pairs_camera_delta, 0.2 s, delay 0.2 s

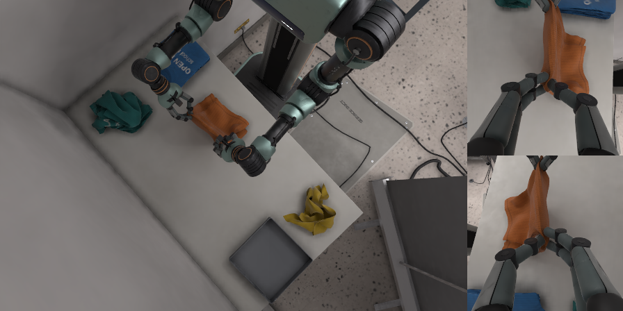R -164 -151 1198, 46 47 75, -65 76 -8, 0, tips 0 -7 144, 12 6 147, -12 7 146. L -45 -48 1186, -42 -28 86, 66 -75 8, 0, tips 0 11 145, 12 -3 146, -12 -4 147. Base. Camera 1322, 0 -10 -99

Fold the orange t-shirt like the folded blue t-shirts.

R: position x=-25 y=+33 z=+31 rotation rx=+2.2 ry=-3.5 rz=+0.8 thumb thumb_x=+0 thumb_y=+26 thumb_z=-16 index index_x=+0 index_y=-25 index_z=-14 middle middle_x=+0 middle_y=-22 middle_z=-12 | L: position x=-24 y=+32 z=+31 rotation rx=-2.9 ry=+2.2 rz=-0.3 thumb thumb_x=+0 thumb_y=-28 thumb_z=-16 index index_x=+0 index_y=+21 index_z=-13 middle middle_x=+0 middle_y=+24 middle_z=-13 | base forward=+0 left=+0 turn_left=+0.0
